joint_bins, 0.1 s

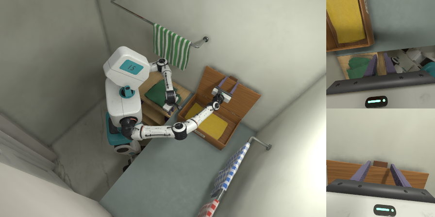R joints 106 20 -114 55 58 12 -125, 800 -25 1244, 76 65 3, 65 -76 0, 76. L joints 98 1 -83 97 93 -100 46, 371 -59 1001, 11 5 -99, -75 -65 -11, 26. Torso joints 354. Base. Camera 93 -759 2303, 15 49 -86, 98 -21 5

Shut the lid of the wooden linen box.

128 125 126 124 127 130 131 145 128 128 128 128 128 128 128 52 128 128 128 128
